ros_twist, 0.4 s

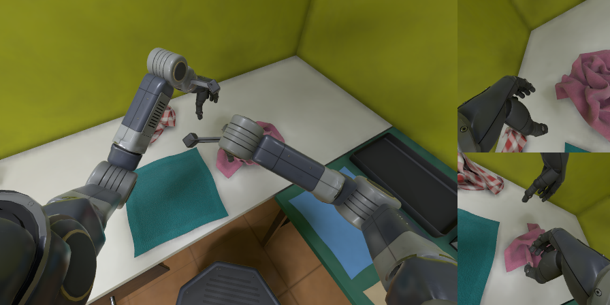R 455 70 901, 0 0 -100, 98 20 0, 29, tips 15 25 124, 21 69 125, 4 69 125, -13 70 122, -28 72 109. L 603 174 929, 0 0 -100, -96 29 0, 76, tips 15 -2 125, 21 -92 126, 4 -93 126, -13 -92 121, -27 -87 109. Base. Head 10 55. Camera 105 14 1409, 56 10 -82, 17 -98 0

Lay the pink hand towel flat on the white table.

right_twist: {linear: {x: 0.000, y: 0.002, z: -0.027}, angular: {x: 0.00, y: 0.00, z: -0.02}}
right_gripper: {position: 0.030}
right_thumb: {thumb_x: 0.000, thumb_y: -0.001, thumb_z: 0.000}
right_index: {index_x: 0.000, index_y: 0.003, index_z: 0.000}
right_middle: {middle_x: 0.000, middle_y: -0.004, middle_z: 0.002}
right_ring: {ring_x: 0.000, ring_y: 0.000, ring_z: 0.000}
right_little: {little_x: 0.000, little_y: 0.000, little_z: 0.000}
left_twist: {linear: {x: 0.023, y: -0.040, z: -0.020}, angular: {x: 0.00, y: -0.01, z: -0.27}}
left_gripper: {position: 0.042}
left_thumb: {thumb_x: 0.000, thumb_y: -0.037, thumb_z: -0.001}
left_index: {index_x: 0.000, index_y: 0.036, index_z: -0.001}
left_middle: {middle_x: 0.000, middle_y: 0.038, middle_z: -0.001}
left_ring: {ring_x: 0.000, ring_y: 0.039, ring_z: 0.000}
left_little: {little_x: 0.000, little_y: 0.034, little_z: 0.000}
cmd_vel: {linear: {x: 0.000, y: 0.000}, angular: {z: 0.000}}
head: {pan: 0.00, tilt: 0.00}
